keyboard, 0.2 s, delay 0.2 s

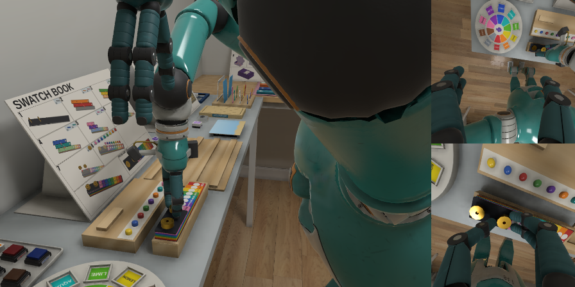R -78 359 590, 0 100 0, -21 0 98, 23, tips 0 -20 145, 12 19 146, -12 20 146. L -71 85 384, 0 100 0, 10 0 99, 126, tips 0 75 145, 12 -74 147, -12 -74 147. Base. Camera 431, 0 36 93, 100 0 0

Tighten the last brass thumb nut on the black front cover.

R> d1 r1 q23 z3
